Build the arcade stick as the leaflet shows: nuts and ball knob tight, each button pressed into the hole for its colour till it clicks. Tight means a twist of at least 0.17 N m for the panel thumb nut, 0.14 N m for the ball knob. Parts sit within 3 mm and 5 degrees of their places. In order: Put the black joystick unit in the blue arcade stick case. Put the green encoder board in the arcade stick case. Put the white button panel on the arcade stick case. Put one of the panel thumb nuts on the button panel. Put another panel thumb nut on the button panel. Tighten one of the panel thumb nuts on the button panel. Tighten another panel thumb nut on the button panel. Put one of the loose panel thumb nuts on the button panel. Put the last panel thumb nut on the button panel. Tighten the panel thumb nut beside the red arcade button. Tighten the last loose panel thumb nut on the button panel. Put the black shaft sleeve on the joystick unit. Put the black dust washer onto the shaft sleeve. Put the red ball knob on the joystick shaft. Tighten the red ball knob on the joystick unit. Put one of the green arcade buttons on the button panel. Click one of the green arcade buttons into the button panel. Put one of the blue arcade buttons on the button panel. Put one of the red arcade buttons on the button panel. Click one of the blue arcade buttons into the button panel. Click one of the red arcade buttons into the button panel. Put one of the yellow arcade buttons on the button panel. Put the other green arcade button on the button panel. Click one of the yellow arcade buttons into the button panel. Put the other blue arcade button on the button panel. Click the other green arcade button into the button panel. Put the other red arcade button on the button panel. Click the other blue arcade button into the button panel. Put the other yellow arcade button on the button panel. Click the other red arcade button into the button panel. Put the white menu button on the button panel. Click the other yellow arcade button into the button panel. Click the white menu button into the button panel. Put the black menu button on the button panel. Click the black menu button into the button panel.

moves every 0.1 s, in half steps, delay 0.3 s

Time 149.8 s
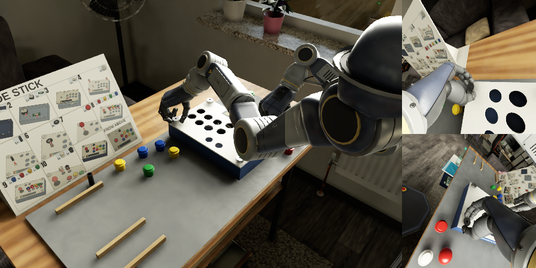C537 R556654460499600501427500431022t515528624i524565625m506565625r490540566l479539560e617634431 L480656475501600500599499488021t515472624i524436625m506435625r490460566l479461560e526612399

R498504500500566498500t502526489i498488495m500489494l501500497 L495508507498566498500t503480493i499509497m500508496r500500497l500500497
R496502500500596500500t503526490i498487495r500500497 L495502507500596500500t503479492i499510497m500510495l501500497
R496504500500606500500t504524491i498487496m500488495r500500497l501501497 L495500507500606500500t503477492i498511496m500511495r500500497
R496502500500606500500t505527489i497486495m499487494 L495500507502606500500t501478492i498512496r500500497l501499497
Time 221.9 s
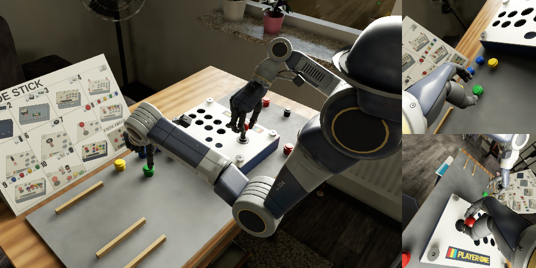C537 R534646452500600500416500446020t517531623i523561624m506570625r490540563l479539557e611631444 L463656429500600501531501405045t515483624i524423625m507423625r490460566l478461559e525628367

R497506504500602498500t499511497i500501500m500490497l500500498
R497506504500602500500t498507499i500503501m500492498r500501497l500501498
R498506502500602500500t498503499i500504501m500493498l500501498
R496506502500602500500t498502499i500504501m500494499
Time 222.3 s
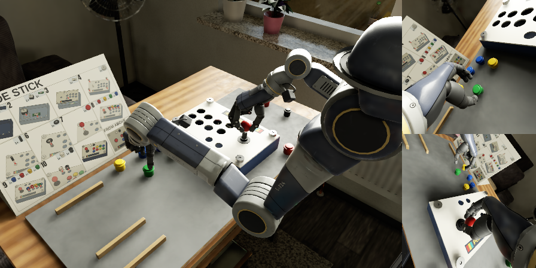C537 R534646452500600500402500520019t516531623i523559624m506569625r490540560l479539554e618634432 L463656429500600501531501405045t515483624i524423625m507423625r490460566l478461559e525628367

R496506502502602500500t498501500m500495499r500502499l500501499
R496506502502596498500t499501500m500496499r500501500l500501500
R498504500500562498500t500501500i500499500m500499500
R498506500t501501500i500499500m500501500r500499500l500499500
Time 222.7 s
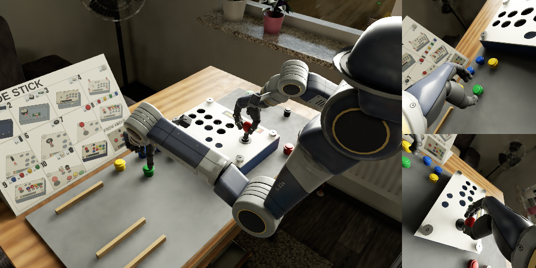C537 R533646453500600499444500583023t515529624i523563625m507569625r490541557l479540552e614633435 L463656429500600501531501405045t515483624i524423625m507423625r490460566l478461559e525628367

R498506502500470500500t501499500i500501500m500502500r500499500l500499500
R498506502500428500500t501497500i500503500m500503500
R498504502500408500500t500496500i500505500m500504500
R496502502500404500500t499492500i500509501m500505500r500499502l500500502
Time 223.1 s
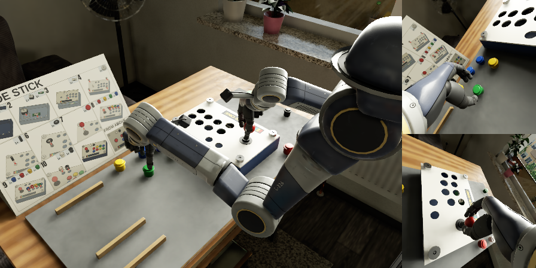C537 R533646453500600500488500599025t515527624i523563625m507571626r490542557l478541552e603631439 L463656429500600501531501405045t515483624i524423625m507423625r490460566l478461559e525628367

R494500503500404500500t500494500i500509500m499502500r499501505l501499505
R492500503500406502500t500496500i500508500r499500505
R492502503500406502500i501503500r500500503
R494504503500404502500i501500500r500500502l500500502
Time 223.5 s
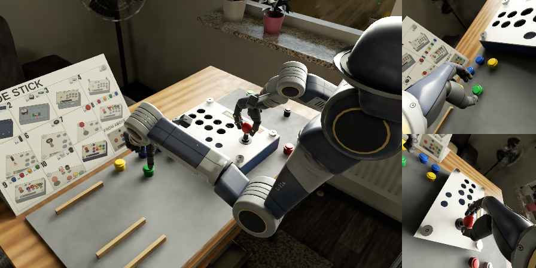C537 R534647452501600499433501574035t515523624i523570625m507575626r491541557l478540552e616633434 L463656429500600501531501405045t515483624i524423625m507423625r490460566l478461559e525628367

R496504502500404502500i500498500m500499500r500500502
R494504503500406502500t500504500i500497500m500496500r500500504l500500503
R494504503498406502500t500505500i500490500m500494500
R496504502498406500500i500495500m500494500e481490547
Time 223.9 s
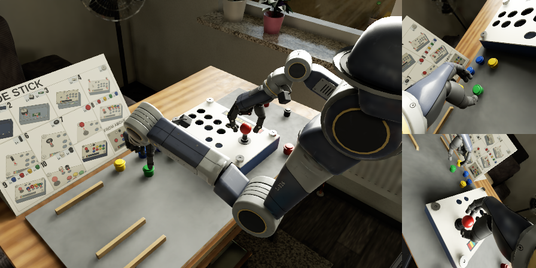C537 R534646452501600500401501512042t515519624i524577625m506576626r490541563l479539557e618634433 L463656429500600501531501405045t515483624i524423625m507423625r490460566l478461559e525628367

R497504504500406500500t500504500i500495500m500494500
R497504504500412500500t500502500i500499500m500499499
R494504503498444500500t501512497i499494498m500495497r500500498l501500498
R494504503498486500500t501524493i498489497m500490496r500500497
